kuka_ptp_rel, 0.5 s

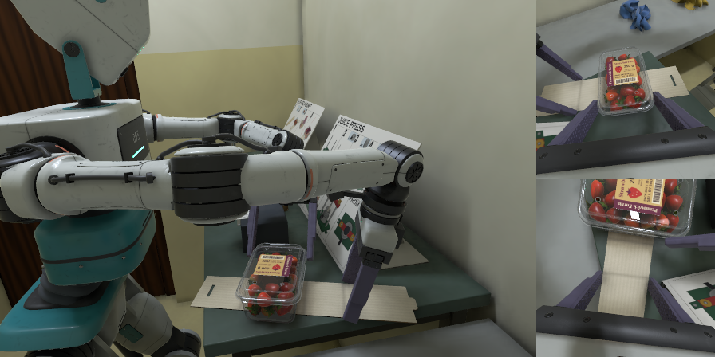R joints 96 30 -105 57 -69 93 -138, 542 -247 14, -24 8 -97, 30 95 1, 95. L joints 84 15 -89 83 117 -56 130, 429 -142 53, -21 -67 -71, -95 30 0, 112. Torso joints 303. Base. Camera 356 -748 424, 9 94 -32, 99 -12 -6

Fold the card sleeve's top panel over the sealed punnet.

R: PTP_REL {A1 4.03, A2 3.75, A3 0.34, A4 9.25, A5 -1.80, A6 -1.25, A7 5.72}
R: GRIP(93.8)
L: PTP_REL {A1 0.02, A2 0.09, A3 0.00, A4 0.15, A5 -0.03, A6 0.05, A7 0.05}
L: GRIP(102.1)
